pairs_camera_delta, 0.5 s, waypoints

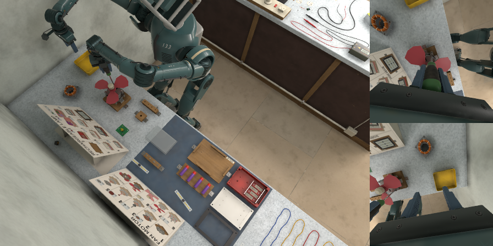R -603 -405 1405, 0 40 92, -76 -59 26, 56. L -415 -284 1404, -1 40 92, 96 -26 12, 29. Base. Camera 1422, 0 -40 -92

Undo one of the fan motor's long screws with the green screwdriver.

R: position x=+0 y=+0 z=+0 | L: position x=-2 y=+4 z=+1 rotation rx=-0.2 ry=-26.6 rz=-62.0 grip=-28 | base forward=+0 left=+0 turn_left=+0.0
